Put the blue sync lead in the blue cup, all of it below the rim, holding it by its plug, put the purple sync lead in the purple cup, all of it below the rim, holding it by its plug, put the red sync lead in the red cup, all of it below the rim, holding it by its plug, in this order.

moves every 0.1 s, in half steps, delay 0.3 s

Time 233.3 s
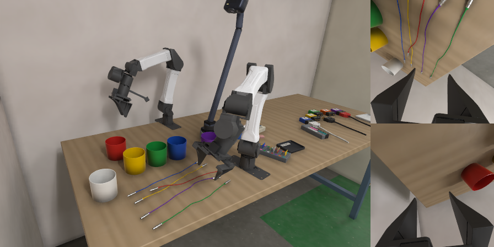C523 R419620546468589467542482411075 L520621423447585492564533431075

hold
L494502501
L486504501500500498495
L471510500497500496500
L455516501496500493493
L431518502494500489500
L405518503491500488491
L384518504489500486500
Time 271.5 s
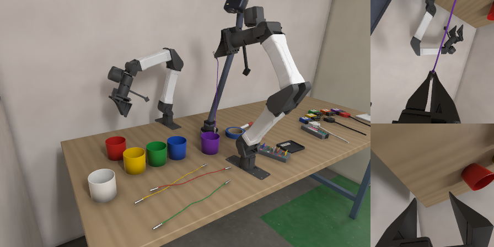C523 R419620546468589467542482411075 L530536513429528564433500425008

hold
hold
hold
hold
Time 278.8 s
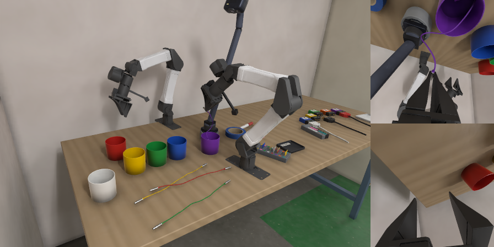C523 R419620546468589467542482411075 L526600522453571552426500433008

L439528394492428491500
L404534432494432491500
L387538477494454491500
L395544534494486491500
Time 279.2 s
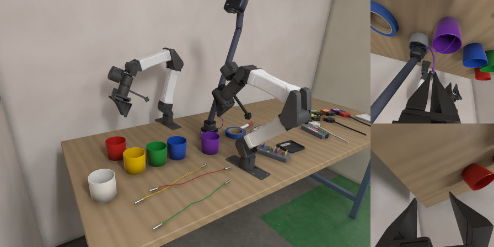C523 R419620546468589467542482411075 L538603508456577547427500432008

L424550579494514489500
L482542598494534491500
L536536597494544493500
L576520552497540495500
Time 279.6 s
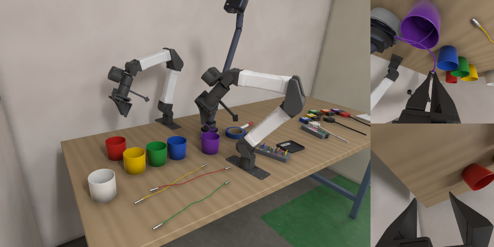C523 R419620545468589467542482411075 L518610502449581527453500412008

L587516498497528495500
L570516455494508493500
L540518439492490491500
L517536452492486489500
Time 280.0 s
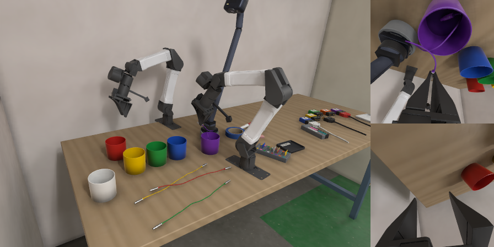C523 R419620546468589467542482411075 L522617518461585535433500426008

L505556473492490489500
L498566490492496491500
L492564502492498491500
L493554504489500488500
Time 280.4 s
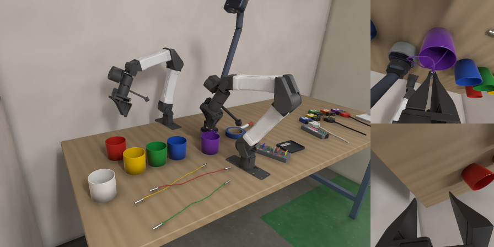C523 R419620545468589467542482411075 L530620510464588533433500426008

L494540501487500484500
L498524498489500488500
hold
hold
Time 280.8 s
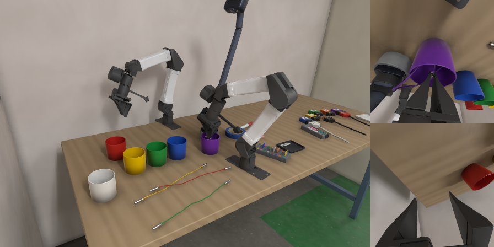C523 R419620546468589467542482411075 L530632509470592526435500424008

L495496503502500500500
hold
hold
L495488505
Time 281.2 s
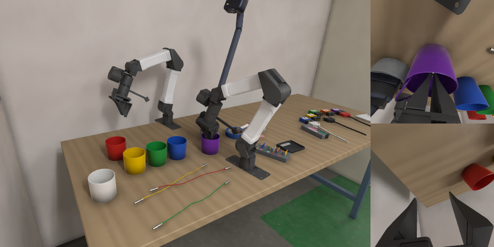C523 R419620546468589467542482411075 L530636508475595521435499424008

L495478505
L497460505503500504500
L501442506506500507500
L499418506511500514500
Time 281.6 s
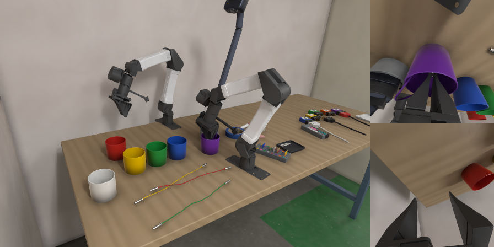C523 R419620546468589467542482411075 L530635508475595521435500424008

L497400507516502519500
L495390507521502524500
L499384506524502528500
L501380506525502530500
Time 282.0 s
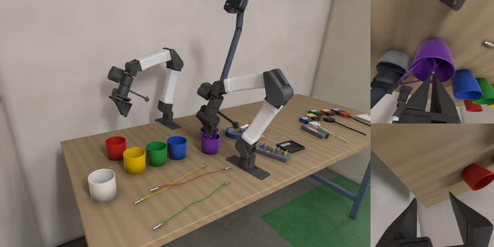C523 R419620546468589467542482411075 L530626509472593524435500424008

L501378506527500531500
L499378504527500531500
L499376504527500531500
L501374504525500532500
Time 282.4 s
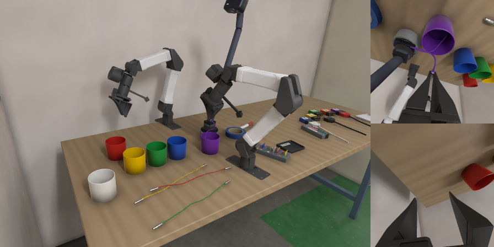C523 R419620546468589467542482411075 L529604510457582538434500425008

L505374503525500532500
L508374500525498530500
L510380500524498526500
L510384500521498524500
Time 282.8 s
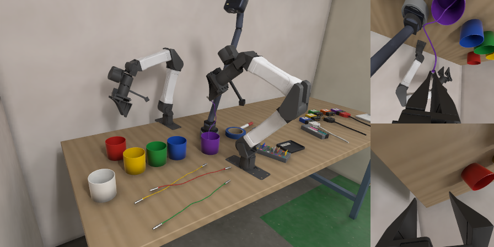C523 R419620546468589467542482411075 L529581512442563552433500426008

L510388498519498523500
L506402499514498518500
L500416500511498512500
L498434500508498509500
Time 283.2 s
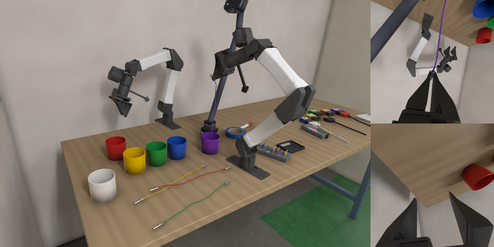C523 R419620546468589467542482411075 L530560513434545560433500426008

L498446500506498507500
L500460500503498505500
L500474498503498504500
L500488498
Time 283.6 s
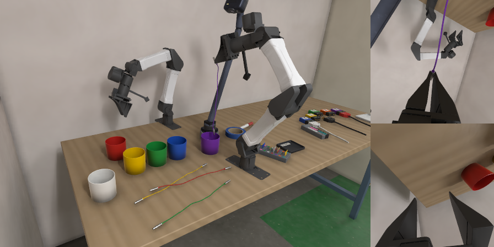C523 R419620546468589467542482411075 L531541514430531564432500426008

hold
hold
hold
hold
